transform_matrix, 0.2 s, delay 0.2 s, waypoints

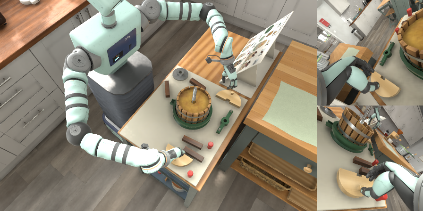R 615 -213 75, -1 10 -99, 42 90 9, 26, tips 13 20 104, 20 59 105, 6 59 105. L 594 218 138, -3 -2 -100, -96 27 3, 27, tips 12 -20 104, 20 -59 106, 5 -59 105. Base. Camera 793 -448 1016, -37 35 -86, 75 65 -6
right matrix: -0.909 0.418 -0.012 0.615 0.414 0.904 0.103 -0.213 0.054 0.088 -0.995 0.075; gripper: 0.026; thumb: 0.013 0.020 0.104; index: 0.020 0.059 0.105; middle: 0.006 0.059 0.105
left matrix: -0.264 -0.964 -0.032 0.594 -0.964 0.265 -0.019 0.218 0.027 0.026 -0.999 0.138; gripper: 0.027; thumb: 0.012 -0.020 0.104; index: 0.020 -0.059 0.106; middle: 0.005 -0.059 0.105
base: 0.000 0.000 0.000

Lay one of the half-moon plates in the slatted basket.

right matrix: -0.909 0.417 -0.009 0.615 0.414 0.905 0.099 -0.213 0.049 0.086 -0.995 0.075; gripper: 0.027; thumb: 0.013 0.019 0.104
left matrix: 0.037 -0.999 -0.028 0.608 -0.997 -0.035 -0.066 0.237 0.065 0.030 -0.997 0.111; middle: 0.005 -0.060 0.105
